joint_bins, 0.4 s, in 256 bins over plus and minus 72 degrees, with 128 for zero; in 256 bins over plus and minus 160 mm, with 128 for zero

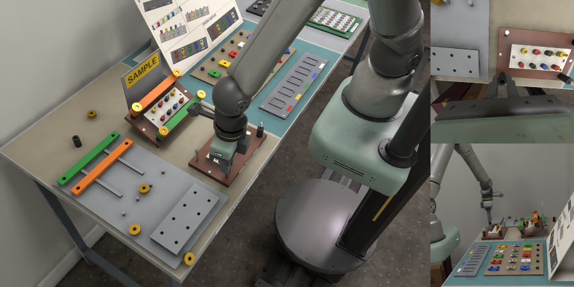R joints -60 29 1 116 -1 35 52, 262 394 69, 0 0 -100, 16 -99 0, 17. Torso joints 498. Base. Camera 18 841 755, 34 -54 -77, -84 -55 2

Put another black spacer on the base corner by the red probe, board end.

128 133 128 129 128 122 128 30 128 128 128 128
